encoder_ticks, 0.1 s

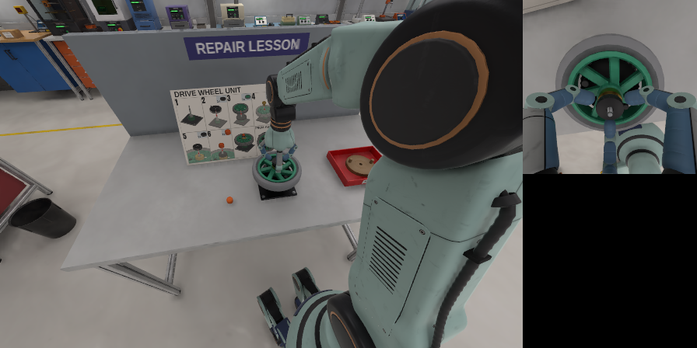R joints 10 4 103 2 61 137, 413 -73 120, 0 0 -100, -85 -53 1, 46, tips 0 -31 132, 27 15 132, -27 16 132. Torso joints 158. Base. Camera 51 175 556, 59 -30 -75, -45 -89 0
2163,2098,3225,2070,2746,3611,46,0,-31,132,27,15,132,-27,16,132,158,0,0,2048

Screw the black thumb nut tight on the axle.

2163,2097,3226,2069,2743,3280,48,0,-32,132,28,16,132,-28,16,132,158,0,0,2048
